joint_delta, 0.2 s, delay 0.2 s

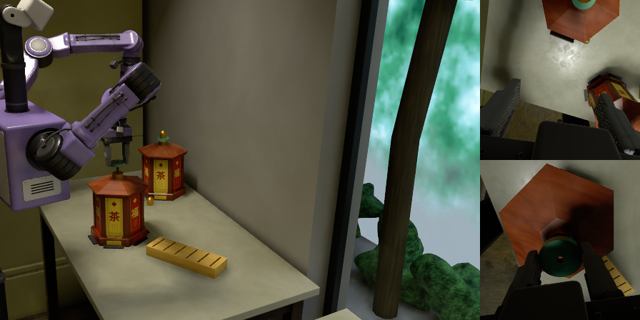R joints 136 18 62 115 -30 -77 20, 365 -7 282, 0 0 -100, 99 -17 0, 51. L joints 140 26 40 65 -5 -113 57, 580 260 437, 0 0 -100, 0 -100 0, 94. Torso joints 803. Base. Camera -452 -1529 885, 64 70 -32, 75 -66 5

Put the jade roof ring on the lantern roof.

R489494489505478521500496 B500500500
